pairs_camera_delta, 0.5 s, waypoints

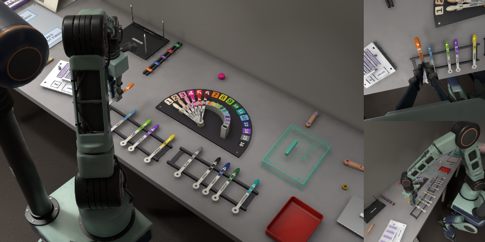R -222 -90 1555, -1 65 76, 80 47 -38, 9. Base. Camera 1238, 0 -65 -76

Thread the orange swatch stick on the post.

position x=+120 y=-4 z=-4 rotation rx=+0.0 ry=-3.5 rz=-4.8 grip=-9 | base forward=+0 left=+0 turn_left=+0.0
